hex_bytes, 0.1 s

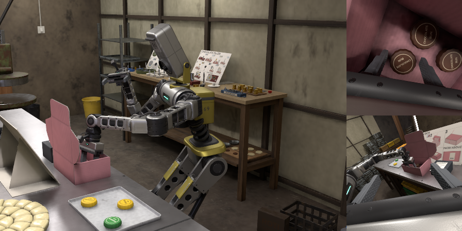R -319 389 2229, -11 7 -99, -98 16 12, 110. L -368 676 1694, -16 97 -18, -74 0 67, 69. Base. Camera 703, 0 25 97, 100 0 0

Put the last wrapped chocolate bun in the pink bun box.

80080080080080080000082180C7557EA8188355F6800800800
